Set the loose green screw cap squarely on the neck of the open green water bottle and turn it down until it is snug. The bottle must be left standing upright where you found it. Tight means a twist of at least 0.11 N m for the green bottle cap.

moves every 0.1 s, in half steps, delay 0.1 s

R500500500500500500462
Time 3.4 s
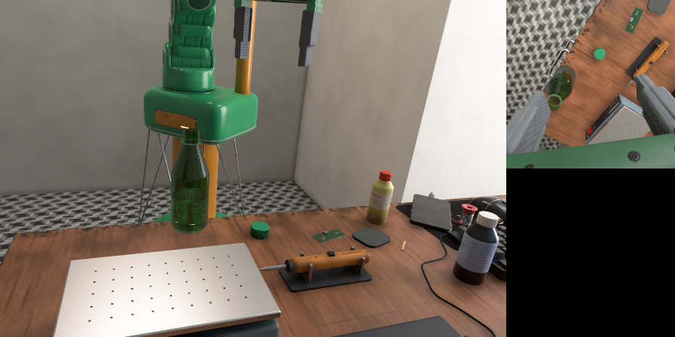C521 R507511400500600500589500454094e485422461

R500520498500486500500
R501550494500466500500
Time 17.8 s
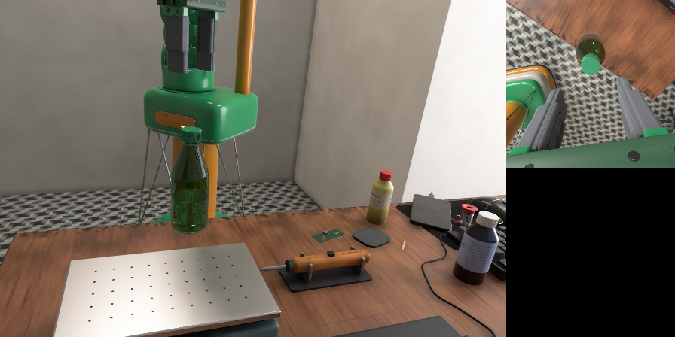C521 R478516394500600499454500411056e470425458

done
